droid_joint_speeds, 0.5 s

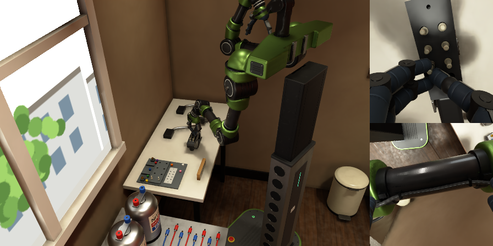R joints -5 79 126 -4 115 2, 276 -197 1626, 0 0 -100, 100 0 0, 126, tips 0 -75 146, 12 74 147, -12 74 147. L joints -25 12 83 -24 -68 -141, 550 55 961, -8 4 -100, 98 20 -7, 0, tips 0 6 145, 12 -8 147, -12 -4 145. Torso joints 815. Base. Camera -663 1274 2261, 60 -56 -58, -71 -70 -5

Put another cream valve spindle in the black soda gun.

[0.00, 0.00, 0.00, 0.00, 0.00, 0.00, 0.00, 0.000, 0.000, 0.000, 0.000, 0.000, 0.000, 0.000, 0.000, 0.000, 0.00, 0.00, -0.06, -0.01, 0.06, 0.03, 1.00, 0.000, 0.009, 0.005, 0.000, -0.013, 0.006, 0.000, 0.000, 0.000, 0.000, 0.000, 0.000, 0.000]
